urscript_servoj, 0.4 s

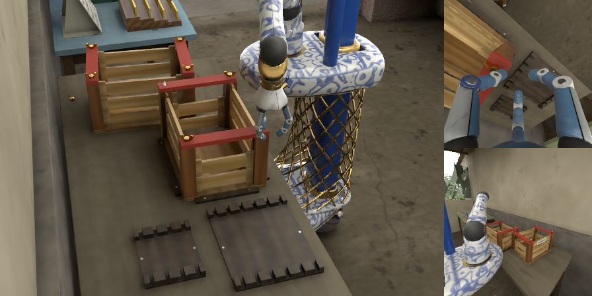R joints -56 52 22 57 -18 74 -23, 305 548 1012, 0 -1 -100, -13 99 -1, 43, tips 0 -30 147, 25 15 147, -25 15 146. Torso joints 579. Base. Camera 792 1823 1953, -21 -78 -59, -96 26 0
servoj([-0.9720, 0.9071, 0.3763, 0.9953, -0.3069, 1.2942, -0.4065])
rq_move(179)
set_thumb([0.000, -0.030, 0.147])
set_index([0.025, 0.015, 0.147])
set_middle([-0.025, 0.015, 0.146])
set_torso([0.579])
set_base([0.000, 0.000, 0.0000])

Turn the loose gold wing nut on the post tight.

servoj([-0.8989, 0.8357, 0.3992, 1.1405, -0.3139, 1.2281, -0.5161])
rq_move(181)
set_thumb([0.000, -0.028, 0.146])
set_index([0.025, 0.014, 0.147])
set_base([0.000, 0.000, -0.0008])
